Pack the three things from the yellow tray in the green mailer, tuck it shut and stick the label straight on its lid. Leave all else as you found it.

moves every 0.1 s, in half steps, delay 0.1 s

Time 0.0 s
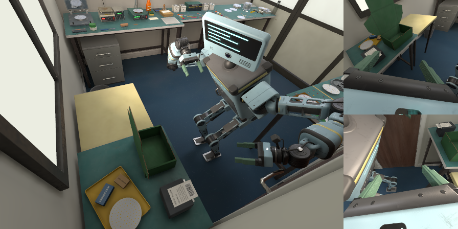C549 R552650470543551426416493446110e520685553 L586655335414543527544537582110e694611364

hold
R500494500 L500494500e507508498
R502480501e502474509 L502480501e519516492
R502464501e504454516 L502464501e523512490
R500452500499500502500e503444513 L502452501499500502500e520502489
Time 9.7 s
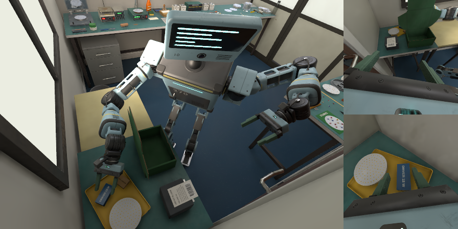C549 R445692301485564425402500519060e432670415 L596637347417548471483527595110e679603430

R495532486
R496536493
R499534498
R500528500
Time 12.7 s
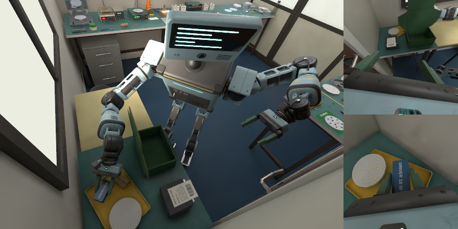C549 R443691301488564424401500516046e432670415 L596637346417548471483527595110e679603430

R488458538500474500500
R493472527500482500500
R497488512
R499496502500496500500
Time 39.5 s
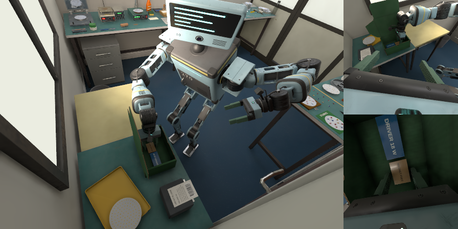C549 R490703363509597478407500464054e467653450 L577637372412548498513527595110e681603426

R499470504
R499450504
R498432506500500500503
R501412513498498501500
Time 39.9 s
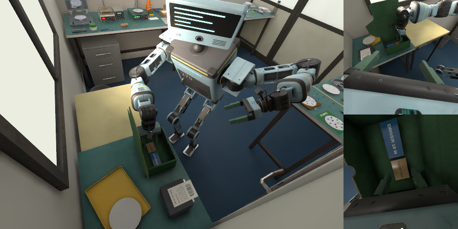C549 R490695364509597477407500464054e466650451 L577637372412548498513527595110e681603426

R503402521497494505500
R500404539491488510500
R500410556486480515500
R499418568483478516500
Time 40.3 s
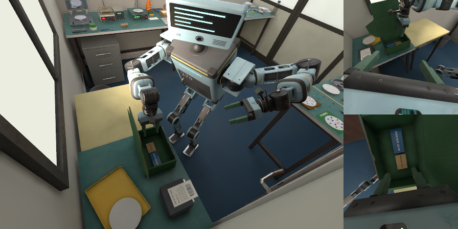C549 R490675371505596473410492458057e460641453 L577637372412548498513527595110e681603426

R500418570483476518500
R498420570483474518500
R491424566483474518500
R466442551483474518500
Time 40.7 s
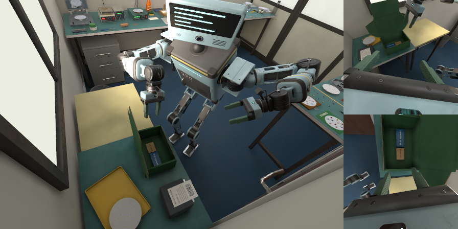C549 R490657386498591460421474445057e448634464 L577637372412548498513527595110e681603426

R439462536483474518500
R412480522483474518500
R395492514484474521500
R390494509484474521500
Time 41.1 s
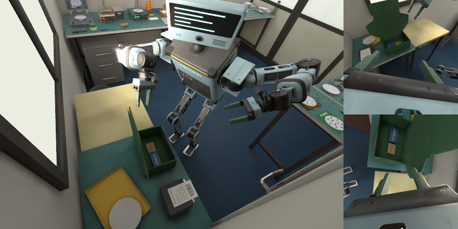C549 R475649393494584447438455436057e438632478 L577637372412548498513527595110e681603426

R391496507482474520500
R392506503482476520500
R396520494483476518500
R411542477485476517500
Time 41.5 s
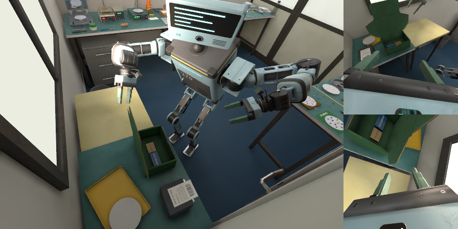C549 R449650393493574434461437433057e430638497 L577636372412548498513528595110e681603426

R423560463485478517500
R431570457485478517500
R435574456486478515500
R435574454486480515500
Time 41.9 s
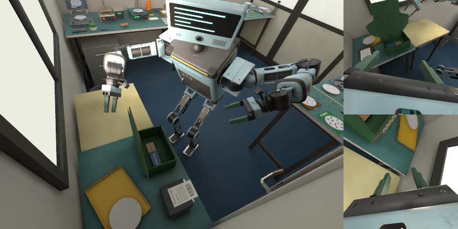C549 R435662386495567426478427435057e430645500 L577637372412548498513527595110e681603426

R437574455486480515500
R441568458486480515500
R446560461488482513500
R460544471491488510500
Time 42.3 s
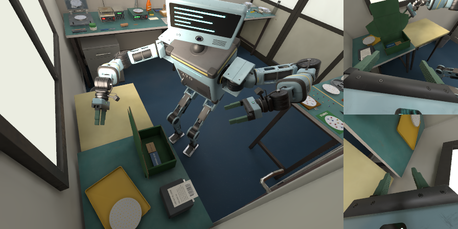C549 R421677377500559419495419441057e432654498 L577637372412548498513528595110e681603426

R478528482495492505500
R492512492497496503500
hold
R501500498500500500500
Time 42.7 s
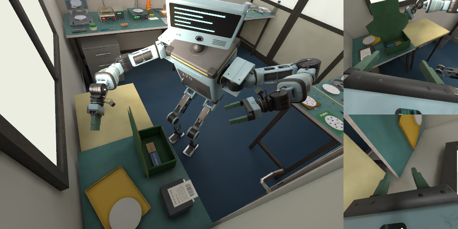C549 R416683374502556417501417444057e434658494 L577637372412548498513527595110e681603426

hold
hold
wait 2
B503500504
B512501515
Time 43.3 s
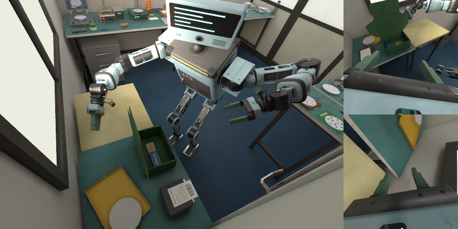C549 R416683373502556417501417444057e434658493 L577637372412548498513527595110e681603426

B523503531
B534505547
B543507559
B550508566
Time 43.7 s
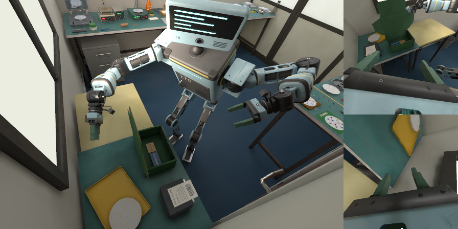C549 R422682354509556417506417444057e430658475 L582636366413548490505528596110e682603428

B552508570
B551508569
B547507564
B540506555
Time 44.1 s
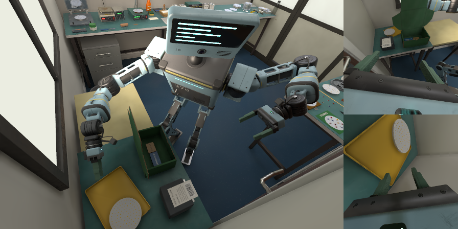C549 R442683307525556421517417447057e425658427 L596637352417548473485527595110e681603433

B531505543
B520503528
B508501512
hold
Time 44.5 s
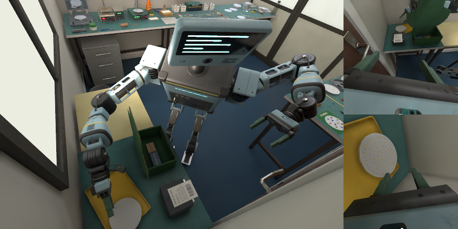C549 R460683279536556425524417449057e428658396 L608637344421548462472527592110e681603437

hold
hold
hold
hold
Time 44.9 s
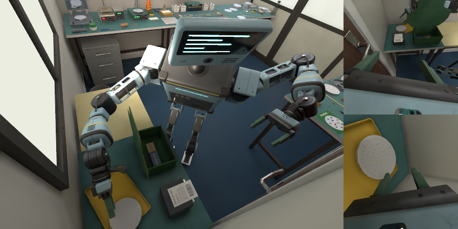C549 R461682280536556425524417450057e428658396 L608636345421548462472528592110e681603437

hold
hold
R510506503
R522514504
R535526507500498500500
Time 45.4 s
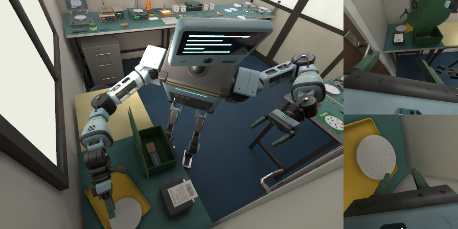C549 R462683279536556425524417450057e428658396 L608637345421548462472527592110e681603437

R545532510500496500500
R539532508
R524528504
R510524503
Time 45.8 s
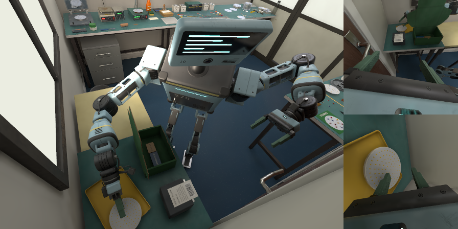C549 R470689281537556426525417450057e429661396 L608637345421548462472527592110e681603437

R501518502
R491512510
R482510520
R471510532
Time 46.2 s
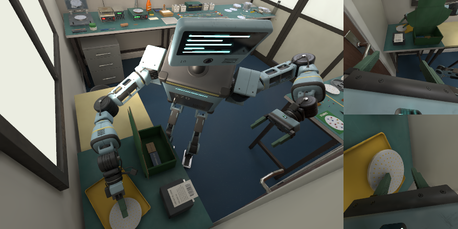C549 R470692282537555426525417451057e428663398 L608637345421548462472528592110e681603437

R463510538
R460510543
R460510543
R459510545
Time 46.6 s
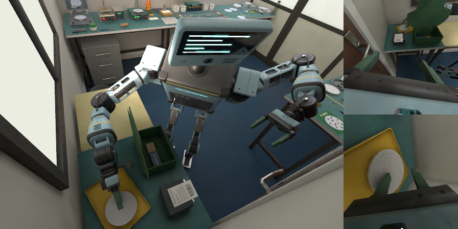C549 R464692289537555425525417451057e423663404 L608637345421548462472527592110e681603437

R457510545
R457510545
R460510543
R468510535
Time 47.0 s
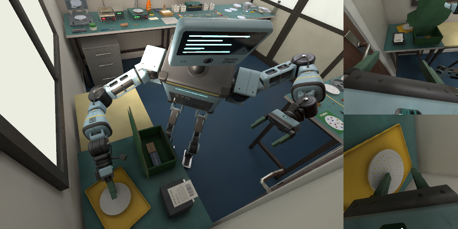C549 R456692298537555425525417451057e417662414 L608637345421548462472528592110e681603437

R477510525
R486500513
R496490499
R515480475
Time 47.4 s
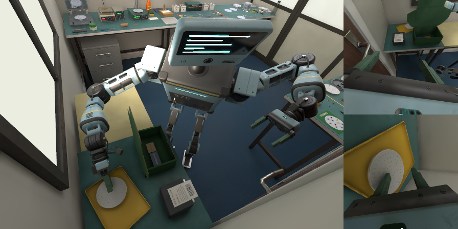C549 R451692304537556426525417450057e413662420 L608637345421548462472528592110e681603437

R530478454
R540488442
R540496440
R532500455
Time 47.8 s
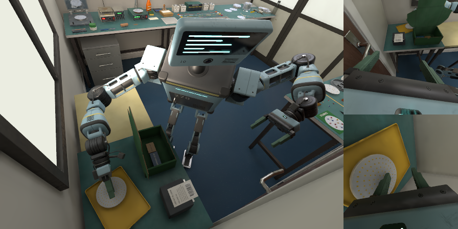C549 R456688295537556426525417450057e418661411 L608637345421548462472528592110e681603437

R520498472
R507500487
hold
hold
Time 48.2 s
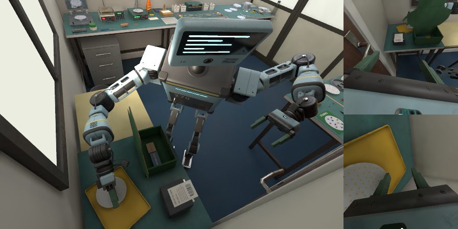C549 R461688288537556426525417450057e423661404 L608637345421548462472527592110e681603437

hold
R500500500
R500502500
R500508500
R500516500
R502522501
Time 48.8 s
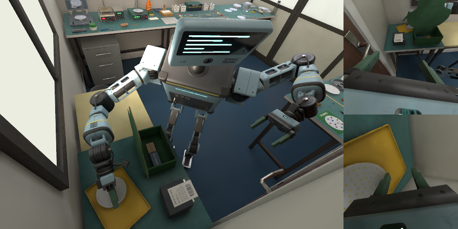C549 R461689288537556426525417450057e423662404 L608637345421548462472527592110e681603437

R502526501
R502524499
R500520500
R494514509
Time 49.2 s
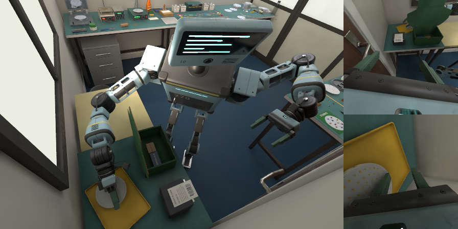C549 R462693288537556426525417450057e424664404 L608637345421548462472528592110e681603437

R485514517
R479514524
R475514526
R474514528
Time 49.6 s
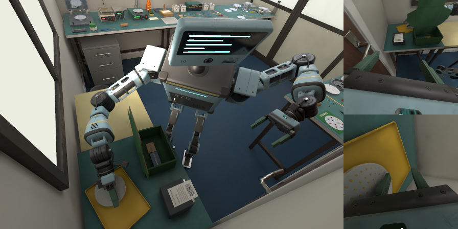C549 R460693291537555425525416451056e422664407 L608637345421548462472528592110e681603437

R474514530
R474514530
R474514528
R475514525
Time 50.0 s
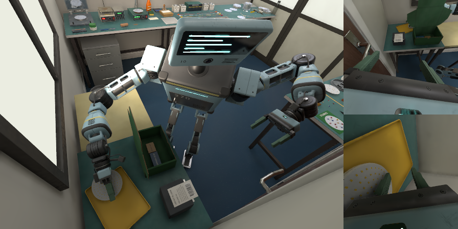C549 R455693296537555425525416451056e418664413 L608637345421548462472527592110e681603437

R480512522e487492519
R485502517
R490488516
R486474523501500498500
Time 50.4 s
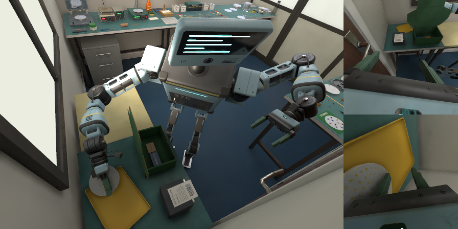C549 R451693301537555425525417451057e415662417 L608637345421548462472528592110e681603437

R478464536497500497500
R464472559495500497500
R454480575493500496500
R449486584493500496500
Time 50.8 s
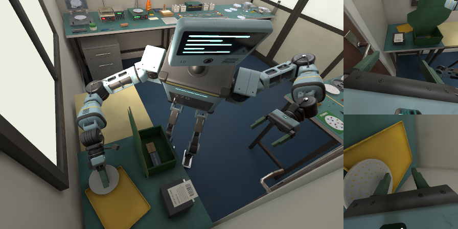C549 R446688309538554424524416452057e410659426 L608637345421548462472527592110e681603437

R452488583493498496500
R459504570493498496500
R467522554495500497500
R482532530
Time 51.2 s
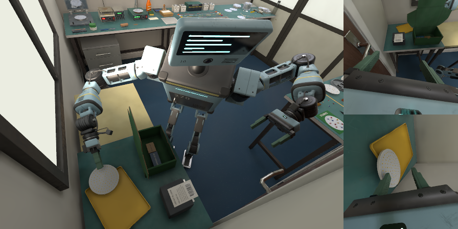C549 R436686326539548422522412457057e405655445 L608636345421548462472528592110e681603437

R493530511
R499518502
hold
R500500500
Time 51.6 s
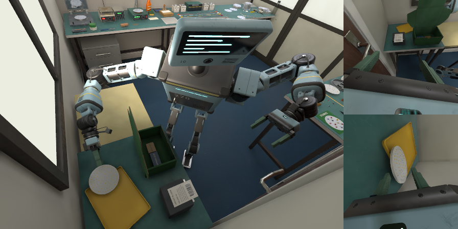C549 R433691330539547421521412458057e405655449 L608637345421548462472527592110e681603437

hold
R501502498
R502510494
R505518489
R509522482
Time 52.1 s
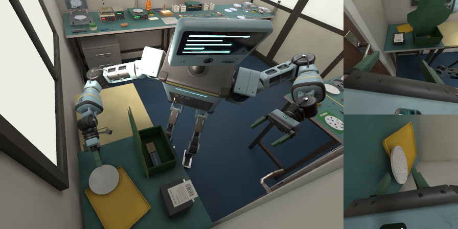C549 R433693329539547421521412458057e405656449 L608637345421548462472528592110e681603437

R513518474
R511512474
R509506480500500500484
R507496487
